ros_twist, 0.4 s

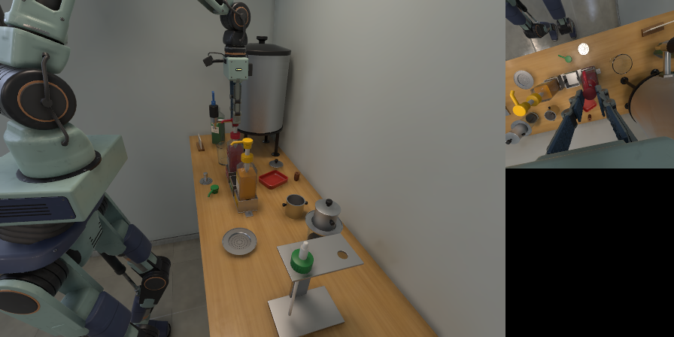R 429 273 257, 0 0 -100, -14 99 0, 28. Base. Camera 380 -491 510, 13 85 -52, 99 -13 4

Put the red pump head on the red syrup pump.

twist: {linear: {x: -0.001, y: 0.000, z: -0.021}, angular: {x: 0.00, y: 0.00, z: 0.00}}
gripper: {position: 0.016}
cmd_vel: {linear: {x: 0.000, y: 0.000}, angular: {z: 0.000}}
